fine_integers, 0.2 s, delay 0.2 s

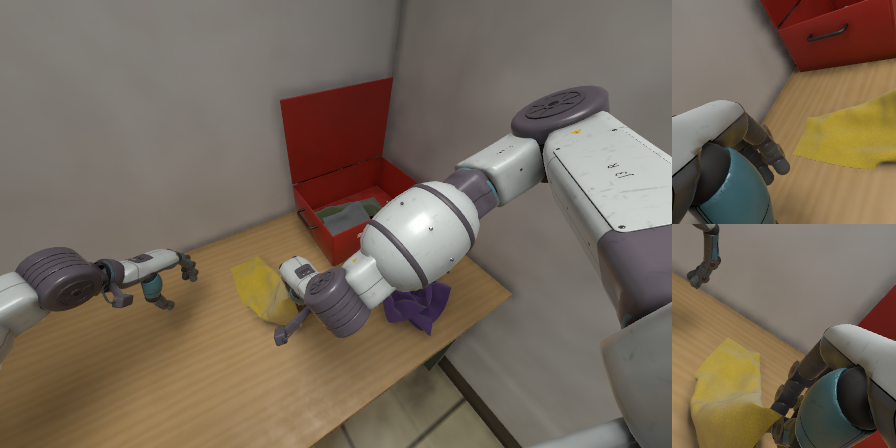R 457 5 971, 18 6 -98, 94 29 19, 0, tips 21 52 151, 31 69 154, 6 66 153. L 546 303 955, 1 -4 -100, -89 45 -2, 61, tips 21 -17 153, 30 -99 155, 5 -98 155. Base. Head -12 45. Camera 116 -17 1545, 69 -15 -71, -21 -98 0
45749,543,97105,17964,24324,2407,0,2138,5237,15105,3105,6872,15374,588,6637,15253,54558,30289,95478,16404,-26616,590,6107,2124,-1717,15317,2966,-9885,15487,538,-9844,15490,0,0,0,-2114,7861

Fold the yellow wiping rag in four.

43598,-942,94813,18002,24349,2244,0,2423,7397,14191,2941,5195,14664,628,6105,15010,54866,29674,94635,15989,-27159,281,6149,2131,-1691,15317,2963,-9829,15490,541,-9856,15490,8,1,0,-2124,7857
